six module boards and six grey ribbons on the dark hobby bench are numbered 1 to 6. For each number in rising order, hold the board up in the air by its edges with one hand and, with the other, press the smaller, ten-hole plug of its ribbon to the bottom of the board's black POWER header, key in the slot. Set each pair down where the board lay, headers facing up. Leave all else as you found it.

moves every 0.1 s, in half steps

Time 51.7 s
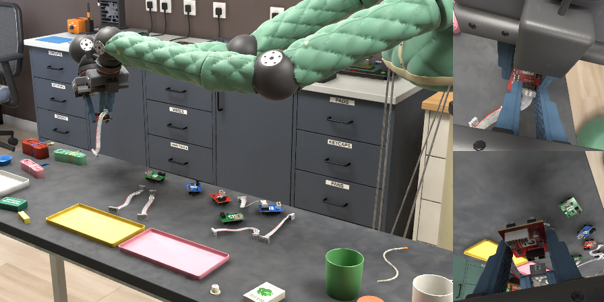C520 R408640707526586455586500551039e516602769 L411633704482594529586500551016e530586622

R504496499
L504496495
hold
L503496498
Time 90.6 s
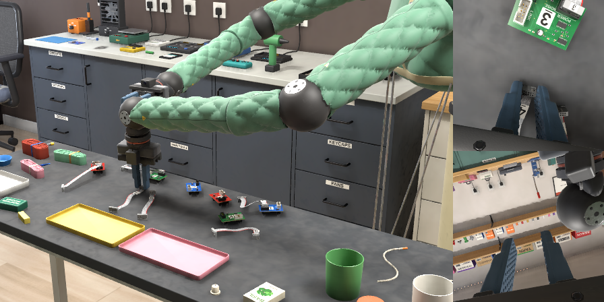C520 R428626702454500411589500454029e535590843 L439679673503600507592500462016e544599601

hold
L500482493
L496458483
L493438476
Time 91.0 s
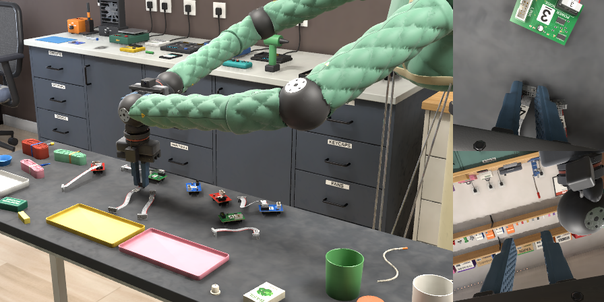C520 R428626702454500411589500454029e535590843 L439675671502600507592500462016e543597600

L492424471
L491420470
L490418468
L489418466e482460495
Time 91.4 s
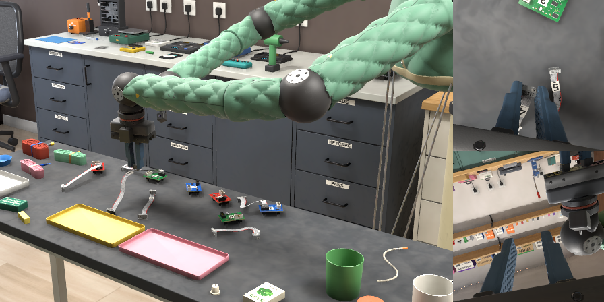C520 R428626702454500411589500454029e535590843 L436659665502600507592501462016e543590594

L490418468e482458495
L491420470
L490418468
L480416475501484497500
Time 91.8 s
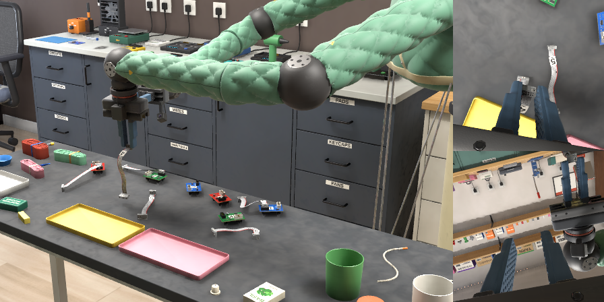C520 R428626702454500411589500454029e535590843 L434644659502600507592500462016e542582588

L468422481498462497500
L456428489496444498500
L449428494496432498500
L446426491496424498500e455456562
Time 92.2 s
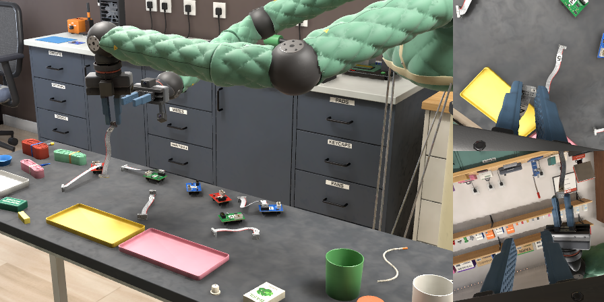C520 R428626702454500411589500454029e535590843 L424625655502600506600497501016e536574594

L447428493496424498500e456452567
L447428493496424498500e457454576
L448428495496424498500e457448583
L453434503496424498500
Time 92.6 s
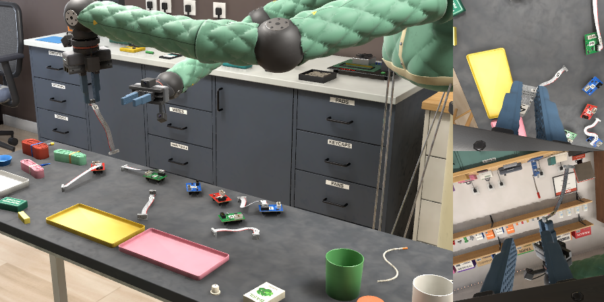C520 R428626702454500411589500454029e535590843 L411610654502600504582496557016e529564604

L461442514497424499500
L480466541497424499500
L499486569497424499500
L510500585497424499500
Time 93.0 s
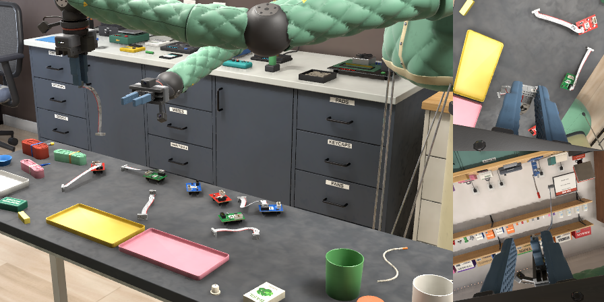C520 R428626702454500411589500454029e535590843 L405602661501600503544496590016e524559616

L511502587497424499500
L510502588497424499500e482496590
L511500590499424498500e483490592
L511498587500424500500
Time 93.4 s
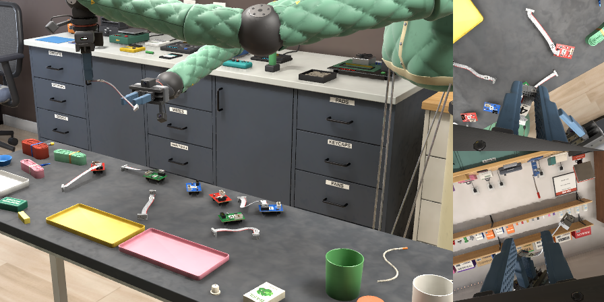C520 R428626702454500411589500454029e535590843 L407603683501600501480499598016e522561628

L510500585498424501500
L511502587498424501500
L511500587498424501500
L517502578498430501500
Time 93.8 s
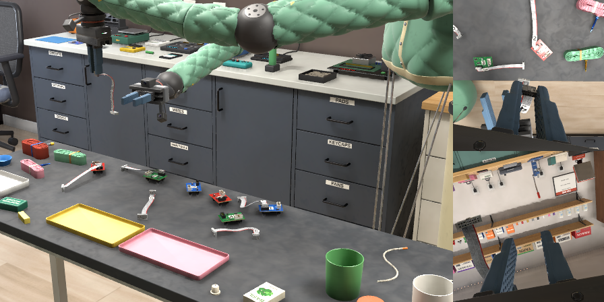C520 R428626702454500411589500454029e535590843 L408604703500600500428500570016e520562643

L525508558498444501500
L538518527500460500500e504518524
L551526489
L559530466502496499500
